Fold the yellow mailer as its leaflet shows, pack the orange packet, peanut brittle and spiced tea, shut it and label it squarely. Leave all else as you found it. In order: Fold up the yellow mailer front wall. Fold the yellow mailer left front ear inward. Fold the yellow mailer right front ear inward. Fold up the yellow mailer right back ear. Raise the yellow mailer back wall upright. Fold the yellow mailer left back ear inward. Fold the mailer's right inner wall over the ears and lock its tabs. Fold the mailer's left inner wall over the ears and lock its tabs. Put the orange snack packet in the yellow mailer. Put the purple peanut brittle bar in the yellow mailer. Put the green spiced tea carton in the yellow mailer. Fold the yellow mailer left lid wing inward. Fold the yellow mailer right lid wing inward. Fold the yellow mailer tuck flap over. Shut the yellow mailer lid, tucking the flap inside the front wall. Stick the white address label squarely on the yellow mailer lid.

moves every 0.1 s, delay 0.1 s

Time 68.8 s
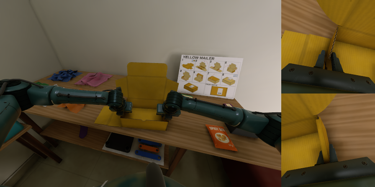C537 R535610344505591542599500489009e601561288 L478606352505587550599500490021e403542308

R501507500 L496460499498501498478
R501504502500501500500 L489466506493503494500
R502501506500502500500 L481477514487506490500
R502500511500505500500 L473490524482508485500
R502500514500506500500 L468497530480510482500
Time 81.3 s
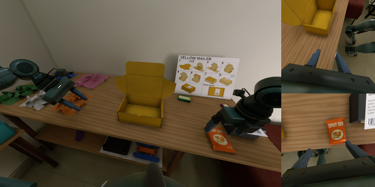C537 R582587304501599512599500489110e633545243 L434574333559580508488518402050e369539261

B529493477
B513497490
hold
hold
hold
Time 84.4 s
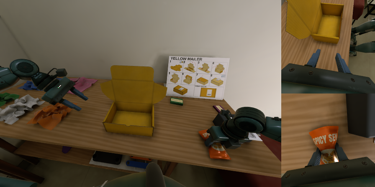C537 R584613303501599510600500492044e633551240 L434574333559581507488518402050e368539261

R500498500
R500487500
R500475501
R500466500
R500461500
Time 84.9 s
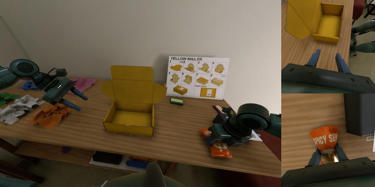C537 R584608303501599510600500492044e633549240 L434574333559581507488518402050e368539261

R500459499
R500462500
R499477500
R500492500
hold
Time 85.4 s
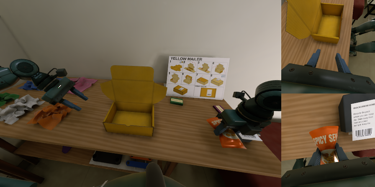C537 R583589303501599511600500492044e633546241 L434574333559581507488518402050e368539261

hold
hold
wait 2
R479490507e494499525
R457480514500501500500
R447481518
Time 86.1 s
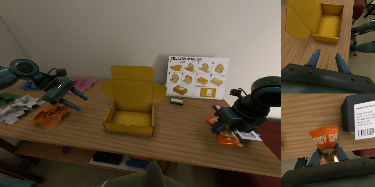C537 R575584306501599510600500492044e630546252 L434574333559581507488518402050e368539261

R446488517
R445494518500501500500
R443498519e464490552
R443500519e460486547
R443499518
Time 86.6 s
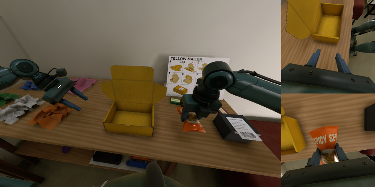C537 R545582316502599510600499490044e612544281 L434575333559581507488518402050e368539261

R443500518500501501500
R443500519
R443500519
R443500519
R443500519e446493520
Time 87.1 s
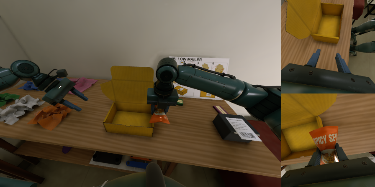C537 R517582325502599510599499489044e590543297 L434575333559581507488518402050e368539261

R443500520501501501500
R444501520
R446503519
R455513517
R464524515
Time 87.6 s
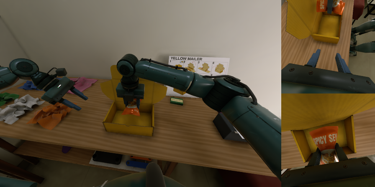C537 R487582334502599510599499488044e560540304 L434574333559581507488518402050e368539261

R475534512500500501500
R484539509e482516498
R492543505e492517498
R498542503e498524497
R500534501e500523497
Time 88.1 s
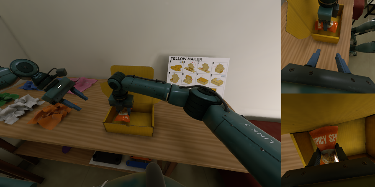C537 R477604339502599510599500488044e546551303 L434574333559581507488518402050e368539261

R501523500
R501514500
R500509500
R500505500
hold
